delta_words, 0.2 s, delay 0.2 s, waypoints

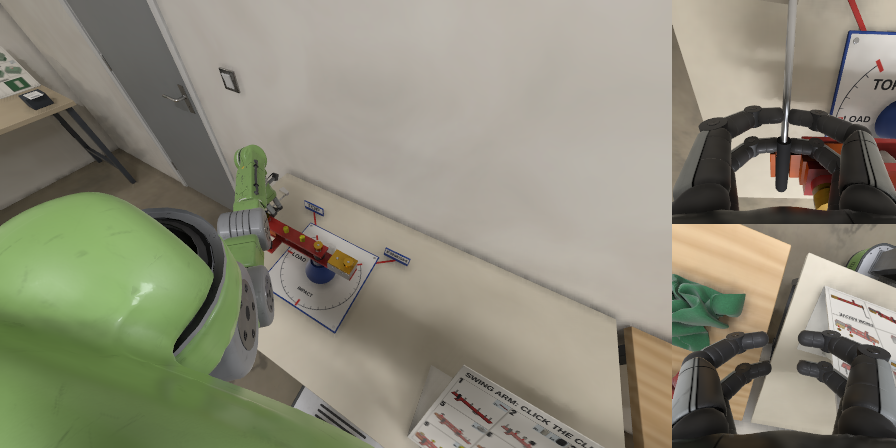R 653 652 -235, 0 100 0, -98 0 21, 28, tips 18 -22 130, 18 22 130, -18 22 130, -18 -22 130. L -260 727 612, 0 100 1, 85 0 -52, 1, tips 17 10 128, 18 -7 129, -18 -12 128, -18 13 128. Base. Camera 847, 0 79 61, 100 0 0

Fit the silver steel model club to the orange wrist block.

R right 0 tipaway 0 open 1t500500500i500501500m500500500r500500500 L right 1 down 2 away 1 tipaway 3 tipright 2 close 1t501487492i500520486m501520489r500480489 B500500500
